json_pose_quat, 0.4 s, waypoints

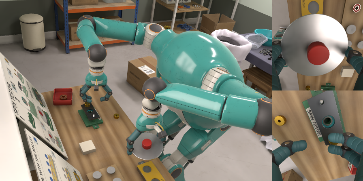R 454 -88 72, 1 0 -100, 95 -32 1, 35, tips 0 -27 130, 12 25 131, -12 25 131. L 414 273 127, 0 0 -100, 100 0 0, 93, tips 0 58 145, 12 -54 147, -12 -51 147. Base. Camera 804 803 797, -43 -70 -56, -88 46 10
{"right": {"position": [0.454, -0.088, 0.072], "rotation": [0.002, 0.811, 0.585, 0.003], "gripper": 0.035, "thumb": [0.000, -0.027, 0.130], "index": [0.012, 0.025, 0.131], "middle": [-0.012, 0.025, 0.131]}, "left": {"position": [0.414, 0.273, 0.127], "rotation": [0.001, -0.709, -0.706, -0.002], "gripper": 0.093, "thumb": [0.000, 0.058, 0.145], "index": [0.012, -0.054, 0.147], "middle": [-0.012, -0.051, 0.147]}, "base": [0.000, 0.000, 0.000]}

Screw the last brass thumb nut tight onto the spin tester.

{"right": {"position": [0.414, -0.060, 0.073], "rotation": [0.001, 0.507, 0.862, 0.001], "index": [0.012, 0.026, 0.131]}, "left": {"position": [0.414, 0.273, 0.128], "gripper": 0.078, "thumb": [0.000, 0.041, 0.146], "index": [0.012, -0.039, 0.148], "middle": [-0.012, -0.044, 0.148]}}
